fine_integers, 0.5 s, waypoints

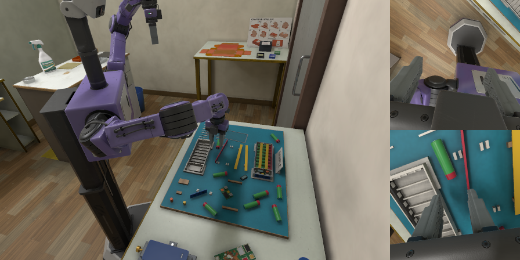R 508 -94 78, 0 0 -100, 81 -59 0, 38. L 294 207 494, 0 0 -100, 0 -100 0, 94. Base. Camera 292 -845 723, 12 80 -59, 98 -19 -5
50823,-9365,7772,-27956,-14277,12,3818,29395,20724,49404,31381,25,31,9400,0,0,0

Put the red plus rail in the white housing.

53282,-9881,7685,-28078,-14130,-83,3818,29329,20726,49415,31381,29,40,9400,-7,0,-3
